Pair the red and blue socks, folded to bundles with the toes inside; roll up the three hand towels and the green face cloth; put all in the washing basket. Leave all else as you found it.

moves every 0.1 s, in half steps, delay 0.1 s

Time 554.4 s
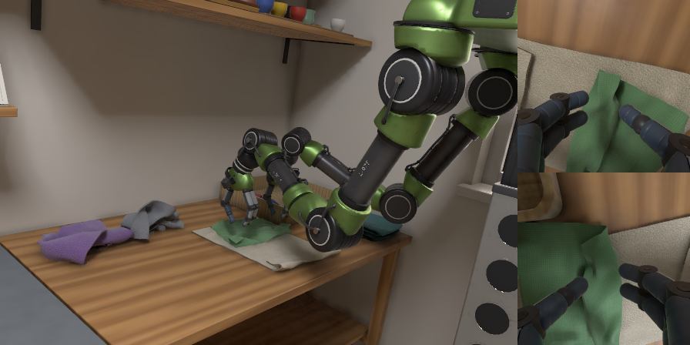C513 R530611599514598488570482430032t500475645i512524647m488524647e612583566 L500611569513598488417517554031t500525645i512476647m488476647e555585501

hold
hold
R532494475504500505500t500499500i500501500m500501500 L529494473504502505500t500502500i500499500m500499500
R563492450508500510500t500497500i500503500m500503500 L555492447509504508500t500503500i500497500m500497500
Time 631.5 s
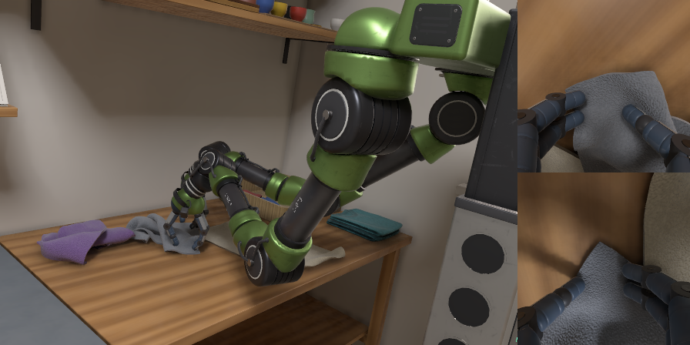C513 R462625591498600497578500437039t500472646i512527647m488527647e555578545 L466625548504600504400504507038t500528646i512473646m488473646e521597474

hold
R501500498 L503502499
R501504498
R501506498t500503499i500498499m500497499 L503504499t500498499i500501500
R501508498t500507498i500495499m500494499 L501504498t500494499i500503500m500503500
R501508498t500511497i500492498m500491498 L501504498t500491498i500506499m500506499
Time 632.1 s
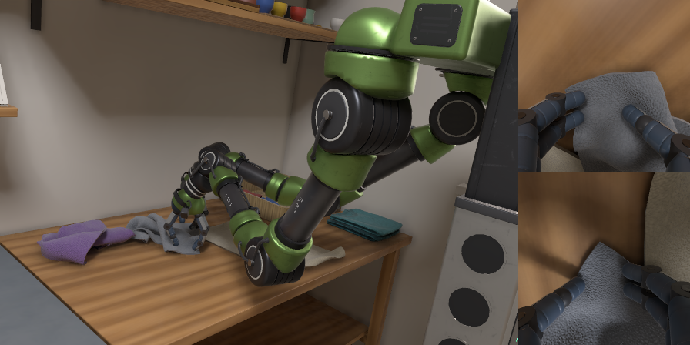C513 R461626591498600497578500437038t500472645i512527647m488527647e555578545 L466625548504600504400503507038t500528646i512473646m488473646e521597473

R503508499t500510497i500492498m500492498 L501504498t500491498i500506499m500506499
Rt500506499i500494499 L503504499i500505499m500505499
R503506499t500501501i500498501m500498500 L503504499t500497500
Rt500498502m500500501 L503504499t500500501i500501500m500501500
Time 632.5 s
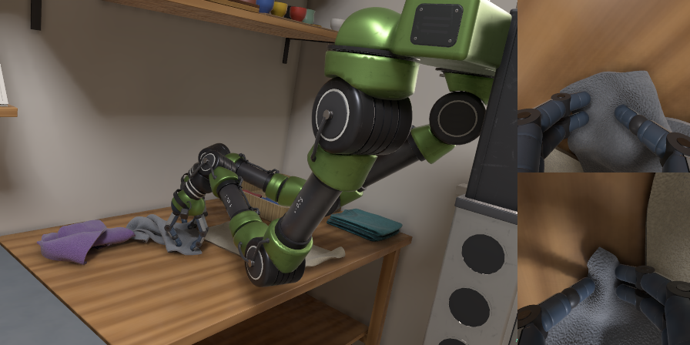C513 R461627591498600497578500437020t500482643i512520644m488520645e555578545 L466626548504600504400503507025t500520644i512478646m488478645e521597473

Ri500501501 Li500500501m500500501
Ri500501501 L500506500t500502501i500499501m500499501
R503508499t500497501m500501501 L500506500
hold
Ri500502501
R503506499t500497501m500502501
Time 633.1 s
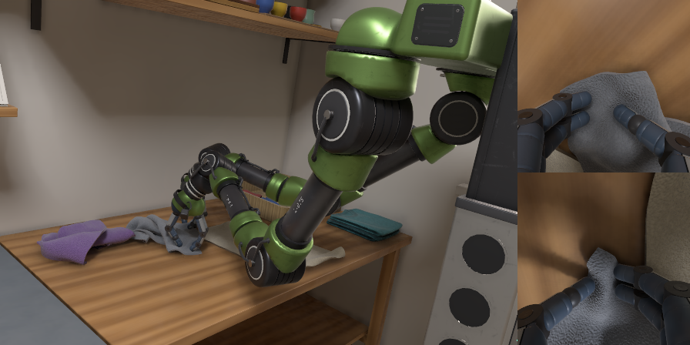C513 R461626591497600497578500437020t500481644i512519645m488518645e555578545 L466626548503600504400503507023t500519644i512479646m488478646e521597473

Rt500496501i500503501m500503501 Lt500504501i500499500
Rt500496502i500503502 Lt500502501i500501500
R503508499t500496502 Lt500499500i500503499m500503499
Rt500496502i500503502m500503502 Lt500496499i500505499m500505499
R503508499t500495502m500503502 Li500505499m500505499
Rt500500501i500500501m500500501 Lt500496499m500504499
R504508498t500506498i500495499m500496499 L503504499t500496500i500503500m500503500
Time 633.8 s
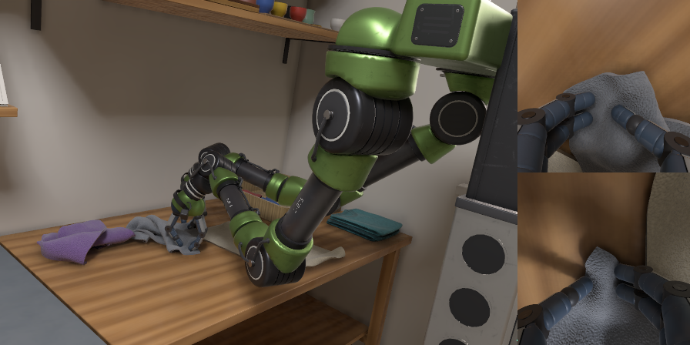C513 R461626591497600497578500437023t500480645i512519646m488519646e554578545 L466626548503600504400503507016t500516643i512483645m488482645e521597473

R504508498t500511496i500492497m500492497 L503506499m500503499
R504506498t500510497i500493498 Lt500497500i500503499
Rt500511496i500491497m500491497 Lt500497500i500503499m500504499
R503504499t500507498i500494499
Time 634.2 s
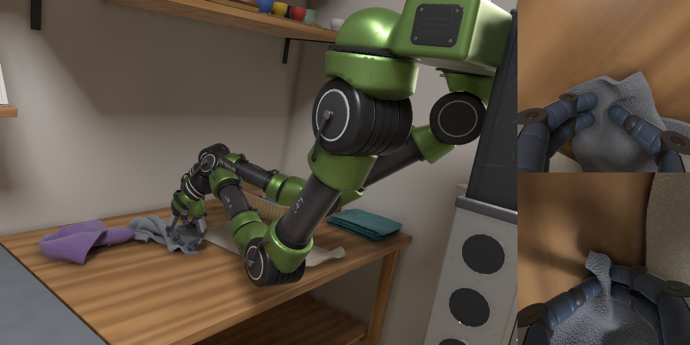C513 R462627591498600497578500437008t500488642i512513644m488514644e555578545 L466626548503600504400503507011t500513642i512485645m488484645e521597473

Rt500505499m500495500 Li500502500
R503506499t500502500i500497500m500498500 Lt500498500i500502500
Rt500501500i500498500m500499500 Lm500502500
Rt500499501i500499501m500500501
Rt500502500i500497500m500498500 Lt500498500i500501500m500503500
Rt500503499m500497499 Li500502500
Rt500509496i500492497m500492497 Lt500498500
Rt500512495i500490497m500490497 L503506499t500498500m500503499
Rt500514494i500488496m500489496 Li500502500
Ri500488496m500489496 Lt500498500
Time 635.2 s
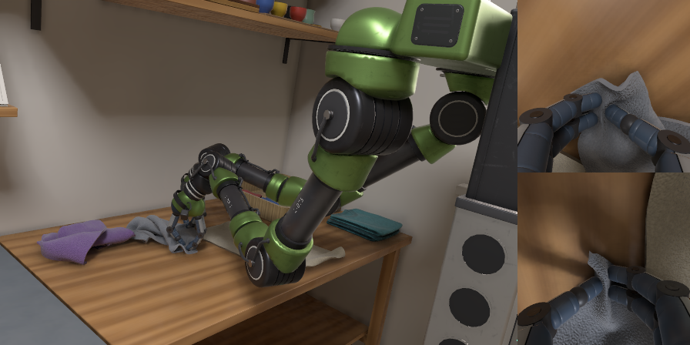C513 R462627591497600497578500437003t500491643i512511645m488510645e555578545 L466626548503600504400503507004t500510642i512490645m488487645e521597473

Rt500514493i500487495 Lm500503499
Rm500489495 Lt500498500
L501506498
hold
Lt500497500
Lm500504500
Li500502499m500504499
hold
Lt500497499i500503499
Lm500504499
R503504499 L503504499
R503494499 L503496499
R504484500m500489496 L502486497
R506472502 L502476497
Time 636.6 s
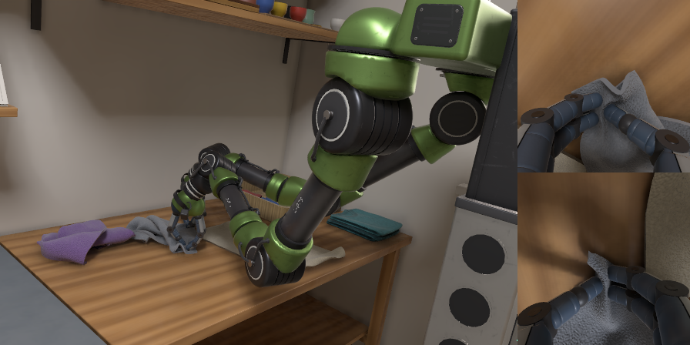C513 R462626591498600497578500437003t500491643i512511645m488510644e555578545 L466626548504600504400503507002t500509643i512490645m488488645e521597473

R509464501 L500466496
R513458499503504502500 L502460494500502504500
R519458496505506503500 L501458491500504507500m500503499
R522456495508508503500 L501456487499506509500
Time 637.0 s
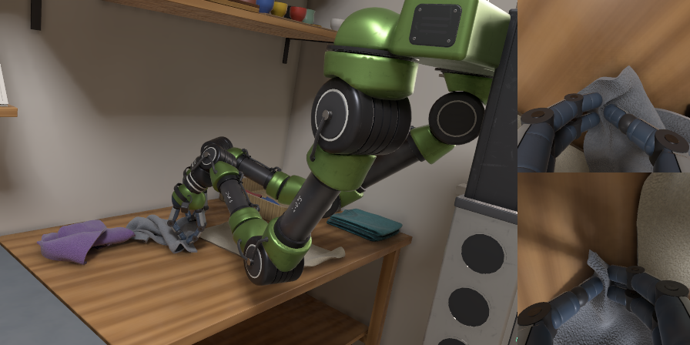C513 R463621592497600497577500436003t500491643i512511645m488509644e555579545 L466621548503600504400503508002t500509643i512490645m488489645e521597474

R522454495510510504500 L501456487501508510500
R523454493510510504500 L500454486501508510500
R523456493510510504500 L500456488501508510500
R517468496 L501468491
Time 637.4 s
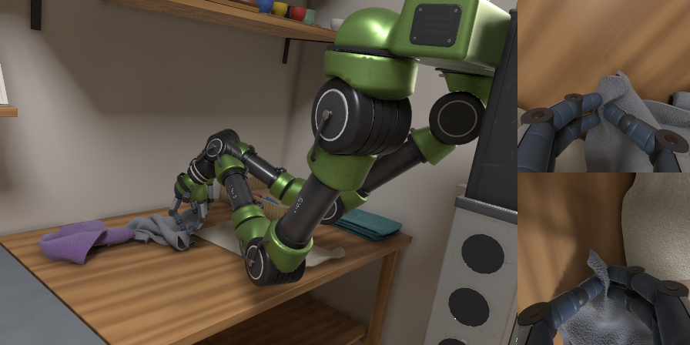C513 R467613591495600503573506432003t500491643i512511645m488509644e558582543 L466613546497600504401497512002t500509643i512490645m488489645e522597474

Lm500503499
hold
hold
hold
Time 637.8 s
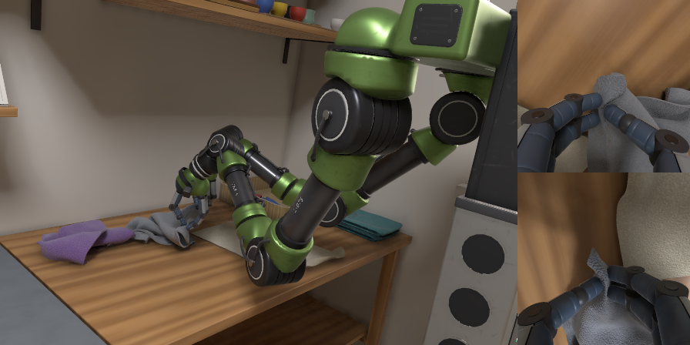C513 R468610591494600506572508431003t500491643i512511645m488509644e559583542 L466610545495600504401495514002t500509643i512490645m488489645e522597474

hold
L502498497
L500500496
L500500496
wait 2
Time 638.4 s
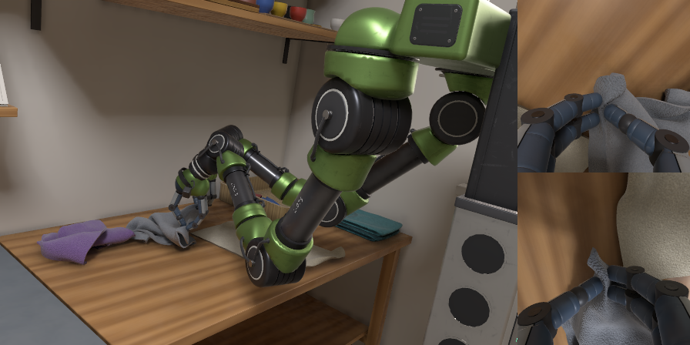C513 R468610591494600505572508431003t500491643i512511645m488510645e559583542 L465610545495600504401495514002t500509643i512490645m488489645e522597473

R511468490506502509500 L496468495506504509500t500495498i500505498m500505498
R519438481513504517500 L489438491513508517500t500488495i500510496m500510496
R526416474518506523500 L484414488517510522500t500485493i500513495m500512495
R528410470518506523500t500515493 L482408487520512524500m500512495
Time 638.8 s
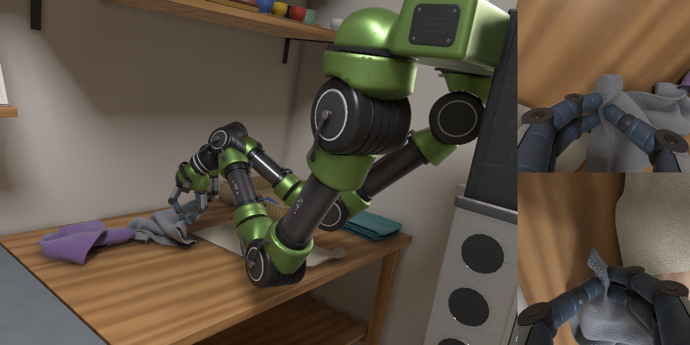C513 R470604589488599510570515430003t500490643i512511645m488509644e561585540 L464604544490599509402488516001t500508643i512490645m488490645e522598473

R525410471519506522500 L481410488520512524500m500513495
R524412473519506522500 L480412490519512526500i500513495
R522414476519506522500i500487495 L481412493517510525500t500485492
R518414478518504523500 L480412494516512527500
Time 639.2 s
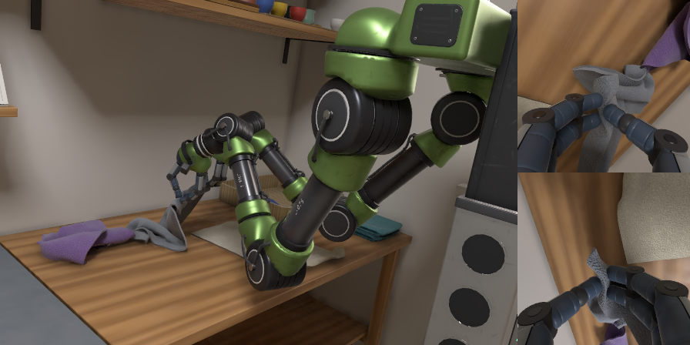C513 R473588585475594522564533431003t500490643i512511645m488509644e565590535 L460588543476595521406472521000t500508643i512491645m488491645e522598471

R517414480518504523500 L479412499516512527500t500484492
R516414482520504524500m500489495 L478414501516512527500
R516416482520504524500 L478416501516512527500
R515418484518502523500 L478418501515512528500
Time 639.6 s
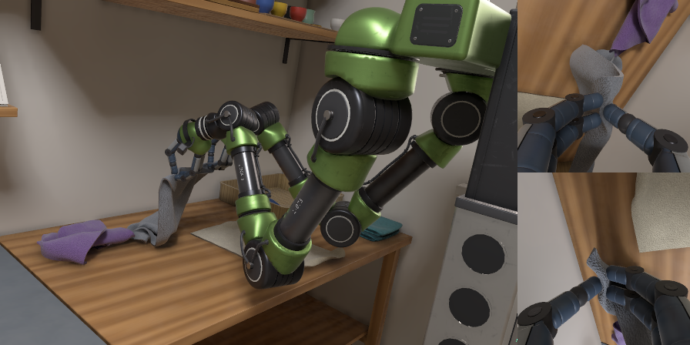C513 R476575582464588532558547433002t500490643i512511645m488509644e567592532 L457575543465589531413458523000t500508643i512491645m488491645e521598472

R511422486518502521500m500490496 L479422503514510526500
R509426489516502520500 L482424505513508525500
R508428491514502519500 L483428508512508522500
R507432493513502517500 L485432509510508521500
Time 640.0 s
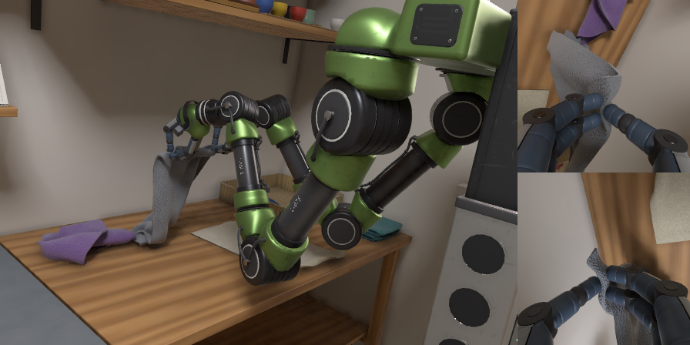C513 R477560580453577542549563439002t500490644i512510645m488508644e567593530 L452560544454578541423441525000t500508643i512491645m488491645e519596473

R507432493514502516500 L485432509510508521500
R506436494514502516500 L486436508509506520500
R505456496 L491456504508504514500
L497476501
